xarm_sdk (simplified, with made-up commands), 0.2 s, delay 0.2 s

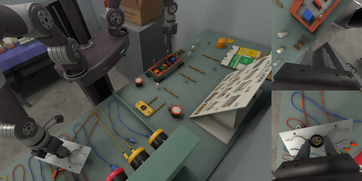R 186 -500 79, 0 -1 -100, 97 23 0, 46. L 320 382 101, 0 0 -100, -98 -21 0, 29. Base. Camera 605 -452 618, -41 51 -75, 86 49 -13
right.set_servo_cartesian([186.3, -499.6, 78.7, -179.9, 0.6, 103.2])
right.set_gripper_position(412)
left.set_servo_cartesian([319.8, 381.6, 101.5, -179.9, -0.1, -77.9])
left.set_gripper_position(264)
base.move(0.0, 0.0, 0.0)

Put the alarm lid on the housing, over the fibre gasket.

right.set_servo_cartesian([214.7, -386.6, 95.6, -180.4, 0.0, 118.3])
right.set_gripper_position(321)
left.set_servo_cartesian([319.8, 382.6, 100.7, -179.9, -0.1, -77.7])
